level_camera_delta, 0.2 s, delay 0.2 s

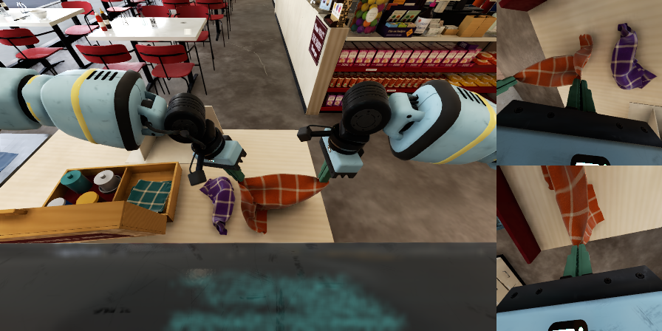R 200 393 275, -1 100 0, -1 0 100, 2. L -26 396 278, 42 91 1, -82 38 42, 2. Base. Head 0 52. Camera 623, 0 78 62, 100 0 0

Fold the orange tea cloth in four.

R518459474500501500499 L498459474506512500501 B500500500 E499500
